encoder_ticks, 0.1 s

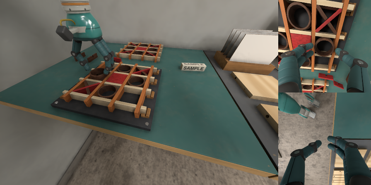R joints 86 53 -77 130 85 -83 64, 313 -101 920, 0 1 -100, 86 51 0, 15, tips 0 -17 145, 12 15 147, -12 16 146. L joints 87 100 -103 131 84 -60 -10, 301 370 884, 1 1 -100, -52 85 0, 58, tips 0 37 145, 12 -37 146, -12 -38 147. Torso joints 483. Base. Head 42 42. Camera 170 56 1045, 55 50 -67, 67 -74 0
3025,2651,1171,3524,3013,1100,2775,15,0,-17,145,12,15,147,-12,16,146,3041,3190,878,3544,3003,1363,1939,58,0,37,145,12,-37,146,-12,-38,147,483,0,0,2048,2527,2524

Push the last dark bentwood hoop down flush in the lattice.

3025,2651,1171,3524,3013,1100,2775,15,0,-17,145,12,15,147,-12,16,147,3045,3188,881,3543,3009,1353,1938,59,0,38,145,12,-37,146,-12,-38,147,483,0,0,2048,2526,2524
